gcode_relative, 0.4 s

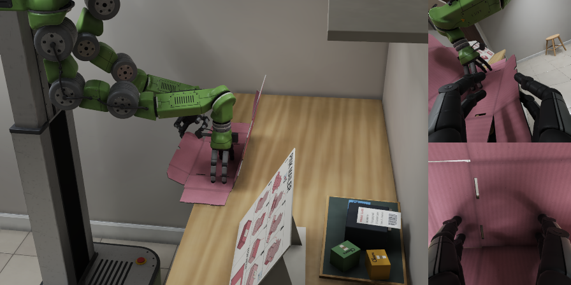R 546 -79 874, 0 0 -100, 1 100 0, 126, tips 18 -74 146, 18 75 146, -18 75 146, -18 -74 147. L 400 106 918, 20 -98 -7, -87 -15 -47, 49, tips 18 33 147, 18 -33 147, -18 -33 146, -18 36 147. Base. Camera 863 -1796 1931, -17 86 -48, 98 18 -3

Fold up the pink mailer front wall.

T1 G91 G1 X0.0 Y0.0 Z0.0 A0.0 B0.0 C0.0 S118.5
T1 M100 (thumb) 0.0 1.3 -0.1
T1 M100 (middle) 0.0 -1.1 0.8
T2 G91 G1 X14.8 Y0.0 Z20.6 A2.1 B0.7 C2.7 S49.0
T2 M100 (ring) 0.0 -3.2 -0.4
